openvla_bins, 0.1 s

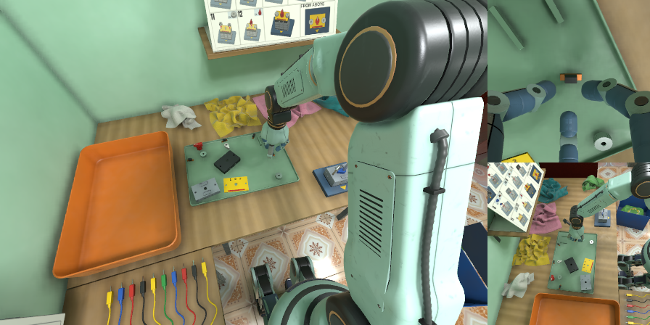R 108 -49 740, 3 50 86, 69 62 -38, 29, tips 0 -23 147, 19 11 147, -20 11 147. Base. Camera 633, 0 -56 -83

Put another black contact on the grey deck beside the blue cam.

129 131 132 128 129 130 53 128 128 128 128 128 128 128 128 128 128 128 128
